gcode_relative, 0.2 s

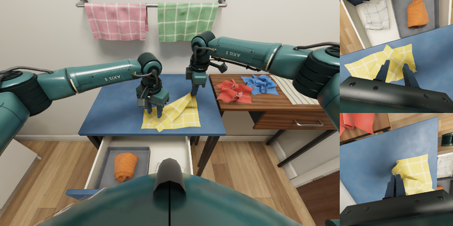R 585 -107 274, 7 0 -100, -100 0 -7, 2. L 492 61 241, 1 0 -100, 48 88 1, 36. Base. Head 0 48. Camera 108 0 666, 67 0 -74, 0 -100 0

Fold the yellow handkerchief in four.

T1 G91 G1 X0.0 Y0.0 Z0.0 A0.0 B0.0 C0.0 S5.2
T2 G91 G1 X-7.7 Y-2.5 Z-8.1 A0.1 B-0.1 C-8.0 S36.4
